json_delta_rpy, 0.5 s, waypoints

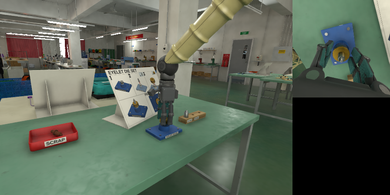R 730 -150 68, 0 -1 -100, 69 -72 0, 54. Base. Camera 417 430 334, 56 -78 -26, -81 -59 3

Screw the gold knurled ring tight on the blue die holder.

{"arm": {"position": {"x": -0.2, "y": -1.2, "z": 0.1}, "rotation": {"roll": 0.3, "pitch": -0.1, "yaw": 59.9}}, "base": {"forward": 0.1, "left": 0.0, "turn_left": 0.0}}
